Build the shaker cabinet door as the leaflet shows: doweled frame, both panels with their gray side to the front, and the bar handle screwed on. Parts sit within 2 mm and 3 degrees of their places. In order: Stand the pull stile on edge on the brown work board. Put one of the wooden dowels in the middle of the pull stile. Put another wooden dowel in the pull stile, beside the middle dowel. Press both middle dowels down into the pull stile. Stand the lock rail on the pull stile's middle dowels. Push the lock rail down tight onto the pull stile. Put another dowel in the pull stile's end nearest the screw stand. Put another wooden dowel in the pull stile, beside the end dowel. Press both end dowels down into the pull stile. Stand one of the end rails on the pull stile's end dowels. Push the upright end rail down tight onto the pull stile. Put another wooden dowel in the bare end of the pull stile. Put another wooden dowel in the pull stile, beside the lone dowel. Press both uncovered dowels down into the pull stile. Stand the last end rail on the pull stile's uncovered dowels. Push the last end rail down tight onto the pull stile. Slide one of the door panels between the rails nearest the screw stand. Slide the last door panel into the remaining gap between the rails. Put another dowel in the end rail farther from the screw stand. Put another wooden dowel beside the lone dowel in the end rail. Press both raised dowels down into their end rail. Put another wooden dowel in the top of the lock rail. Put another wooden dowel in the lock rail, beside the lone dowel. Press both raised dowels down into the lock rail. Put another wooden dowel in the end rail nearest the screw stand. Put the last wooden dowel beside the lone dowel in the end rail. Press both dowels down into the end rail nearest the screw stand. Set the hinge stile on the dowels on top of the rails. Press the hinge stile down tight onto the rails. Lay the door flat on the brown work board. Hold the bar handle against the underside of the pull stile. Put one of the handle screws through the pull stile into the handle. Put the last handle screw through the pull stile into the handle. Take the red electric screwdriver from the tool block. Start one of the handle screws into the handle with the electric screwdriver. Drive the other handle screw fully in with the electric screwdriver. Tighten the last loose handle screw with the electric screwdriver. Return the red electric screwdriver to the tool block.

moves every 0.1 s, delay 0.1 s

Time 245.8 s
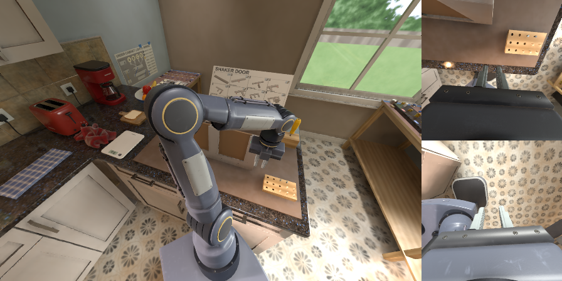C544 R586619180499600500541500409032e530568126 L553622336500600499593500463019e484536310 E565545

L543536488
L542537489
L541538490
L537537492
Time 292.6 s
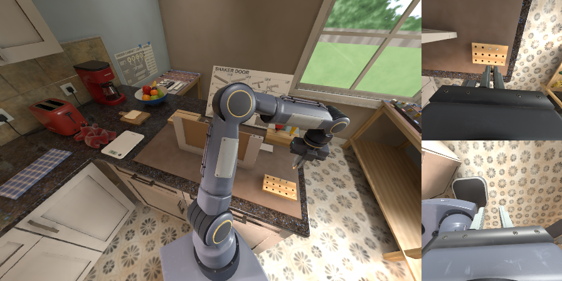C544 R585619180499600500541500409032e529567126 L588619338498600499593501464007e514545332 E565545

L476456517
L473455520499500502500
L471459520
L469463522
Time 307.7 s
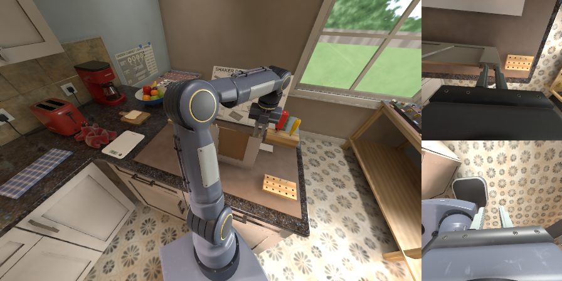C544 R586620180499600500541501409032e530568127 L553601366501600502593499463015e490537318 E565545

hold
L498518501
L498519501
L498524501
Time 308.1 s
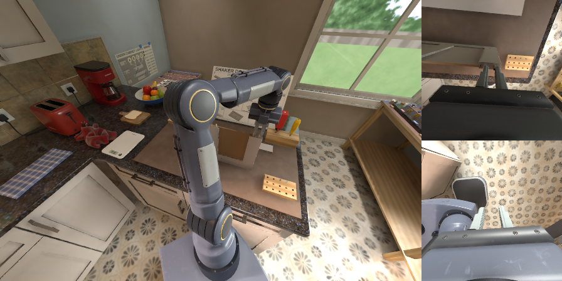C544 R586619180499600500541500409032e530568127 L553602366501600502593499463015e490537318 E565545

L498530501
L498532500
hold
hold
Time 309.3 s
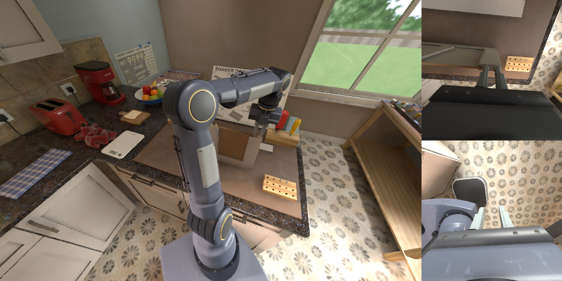C544 R586619180499600500541500409032e530567126 L553602366502600503593500463014e490537317 E565545

hold
L501487499
L502473499
L501469499
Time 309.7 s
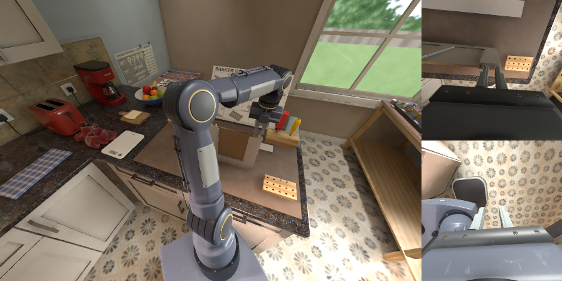C544 R586619180499600500541500409032e530568126 L553599365501600503593500463015e490537317 E565545

L500474499500501500500
L499473503500503500500
L499470509500506500500
L498476517501512500500
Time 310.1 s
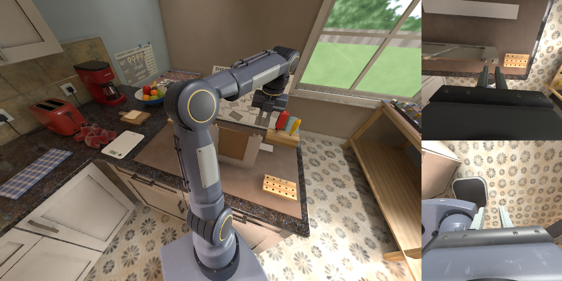C544 R586619180499600500541500409032e530568126 L553587366502600503592500460015e490537317 E565545

L498489523501516501500
L496498526500519501500
L496504526500519501540
L495508526500520501540
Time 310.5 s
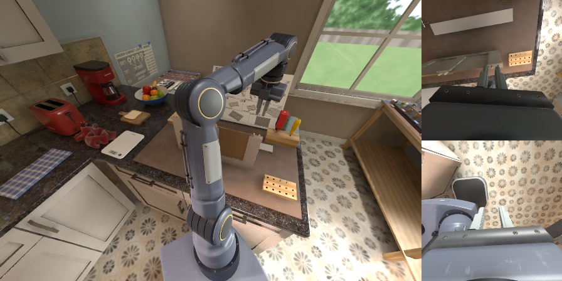C544 R585619180499600500541500409032e530568126 L552582376502600503580500440015e494539322 E565545

L496512525500519501540
L494516525500519500540
L494520525500519500540
L493523524500519500540
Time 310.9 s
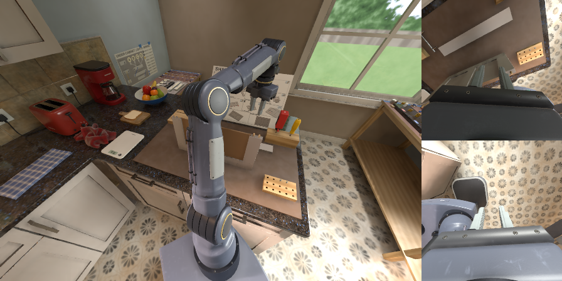C544 R585619180499600500541500409032e530568126 L550588386501600502560501420040e497541328 E565545

L493526524500520501500
L492529523500519500500
L491532523500519500500
L490533523500519500500
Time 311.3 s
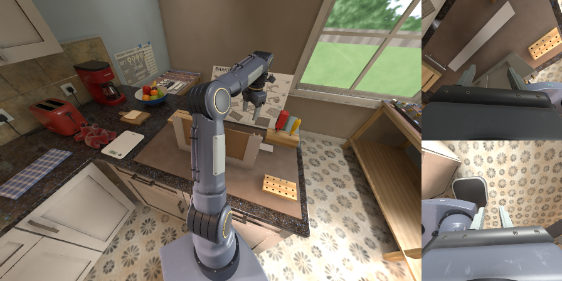C544 R585619180499600500541500409032e530568126 L548600396501600501535500406073e499545334 E565545

L490535523500520501500
L490536522499519500500e499516520
L490537522499519500500
L488539523500519500500
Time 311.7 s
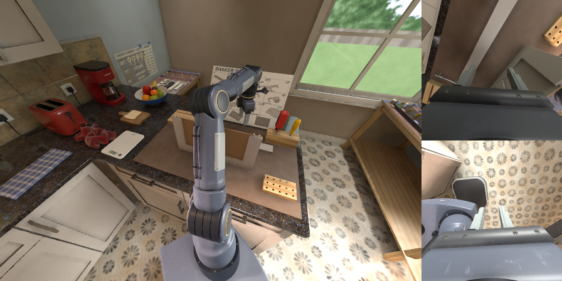C544 R585619180499600500541500409032e530568126 L544615406501600499508499400073e500551341 E565545

L487540523500519500500
L486539522500519499500
L486539522500519499500
L487538519501517499500
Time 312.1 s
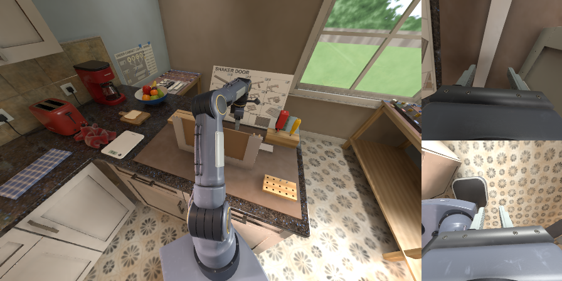C544 R586619180499600500541500409032e530568126 L539631416501600498480498402073e499559349 E565545

L489537516501514499500
L493530509500509499500
L498521503
L500510500
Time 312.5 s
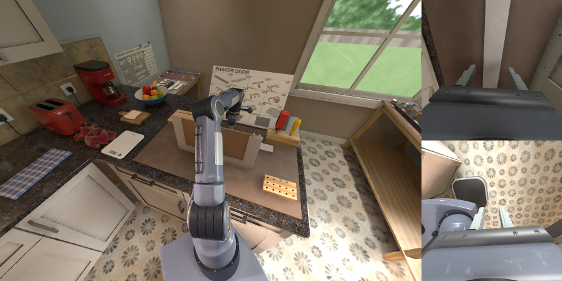C544 R586619180499600500541500409032e530568126 L535646422502600497463498407073e499567356 E565545

hold
hold
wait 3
L500499498
hold
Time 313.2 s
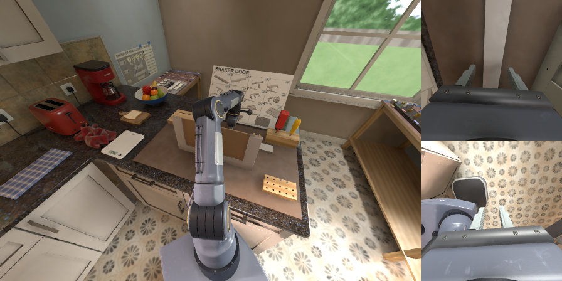C544 R586619180499600500541500409032e530568126 L536647422502600498464499407073e499568357 E565545

hold
hold
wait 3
L499504498501500501500
L498510498
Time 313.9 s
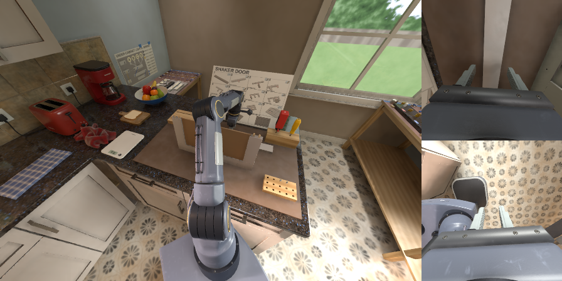C544 R586619180499600500541500409032e530568126 L536647421502600498464499407073e499568356 E565545

L498516498502500501500
L497520498
L497519498501500501500
L497514499501500501500
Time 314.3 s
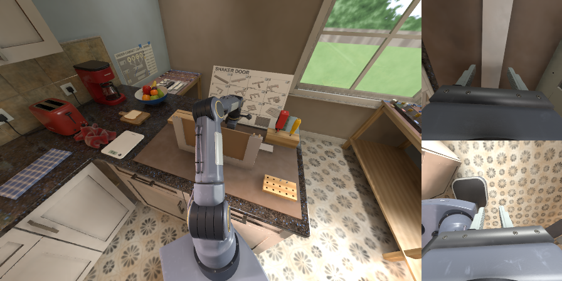C544 R586619180499600500541500409032e530568126 L535655421501600500464500407073e499568357 E565545

L499507499
L500503498
L500505499
L500509499
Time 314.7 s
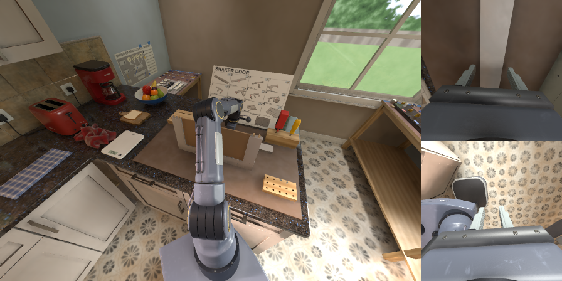C544 R586619180499600500541500409032e530568126 L534658421500600501464500407073e499569358 E565545

L499512500
L499511500
L499507499
hold
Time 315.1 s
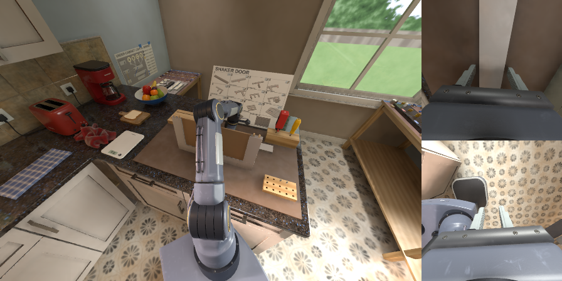C544 R586619180499600500541500409032e530568126 L534663421500600500464500407073e499571359 E565545

L500499499
L500499499500500500460
L500499499500500500460
L499499499500500500460
L499499499500500500460
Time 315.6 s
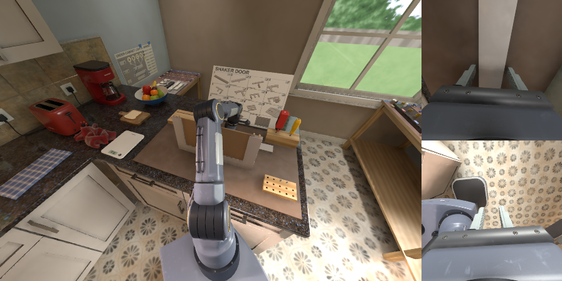C544 R586619180499600500541500409032e530568126 L534663421500600500464500407065e499571359 E565545

L500499499500500500490
L500499499500500500490
L500499499500500500490
hold
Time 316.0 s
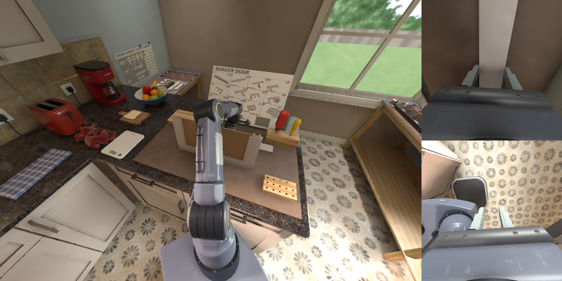C544 R586619180499600500541500409032e530568126 L534663421500600500464500407057e499571359 E565545

hold
hold
hold
hold
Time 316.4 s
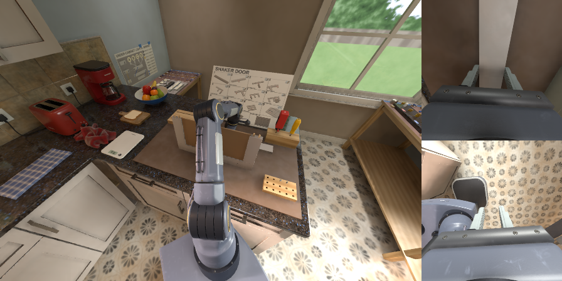C544 R586619180499600500541500409032e530568126 L534663421500600500464500407057e499571359 E565545

hold
L499491500
L499482500
L500471499e495490493
L501463497501499500500
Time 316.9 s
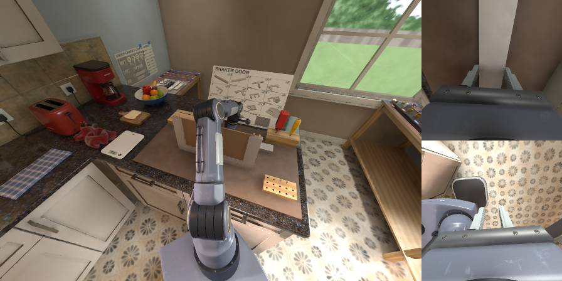C544 R586619180499600500541500409032e530568126 L534660421499600500464500407057e499570358 E565545

L504457493502498500500
L508454487502498500500
L510451482503497501500
L511449480503496501500
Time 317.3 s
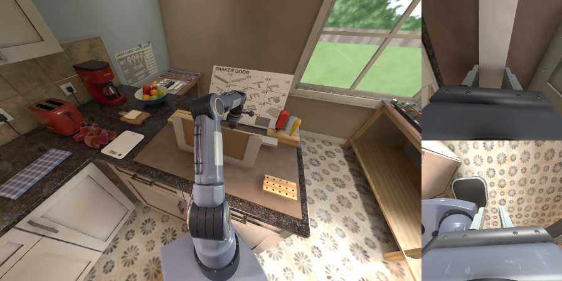C544 R586619180499600500541500409032e530567126 L536644418499600503466502406057e498562352 E565545

L512448479503496500500
L512448479503496499500
L513448478504496498500
L513448478504496498500
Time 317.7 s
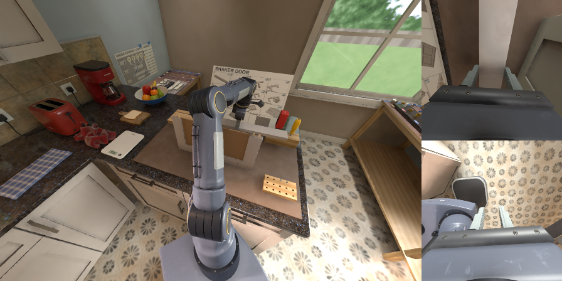C544 R586619180499600500541500409032e530567126 L541623410497600508471507404057e498552342 E565545

L514448478503495497500
L514448478502495496500
L515448477502495494500
L515450477503494493500
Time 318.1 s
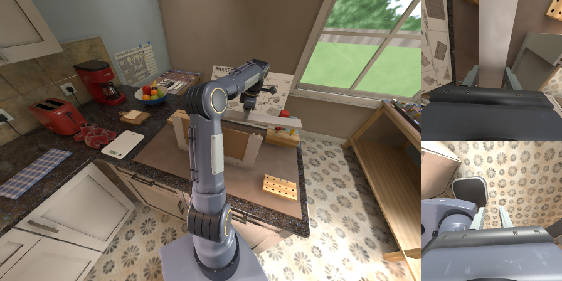C544 R585619180499600500541500409032e530567126 L547602401500599512478512403057e497545333 E565545

L516450477503493491500
L517450475502493489500
L518452474501493487500
L520453474500492485500
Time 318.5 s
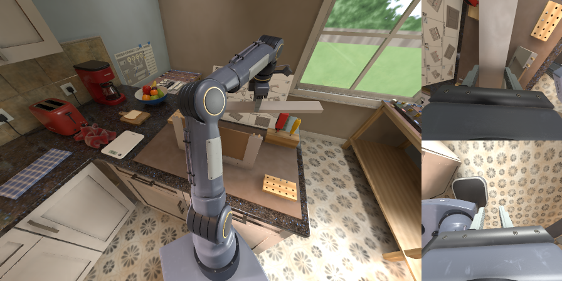C544 R585619180499600500541500409032e530568126 L553582392511598516490518402057e495541326 E565545

L520458475499492484500
L519463476498492483500
L518470478496492483500
L517476479495492483500
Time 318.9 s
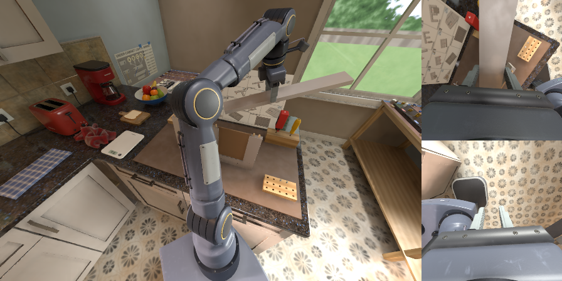C544 R585619180499600500541500409032e530568126 L562564381530594518506517402057e492538320 E565545

L517482481494492483500
L515486482493492484500
L514490484492492485500
L514493485491493485500
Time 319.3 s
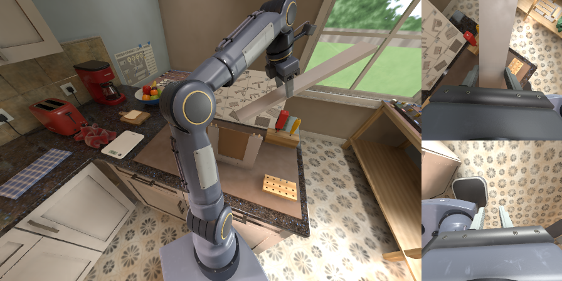C544 R586619180499600500541500409032e530568126 L569557373549586515520505402057e488536314 E565545

L514498486490493486500
L514501486488493487500
L513504487487494487500
L513506487486494488500
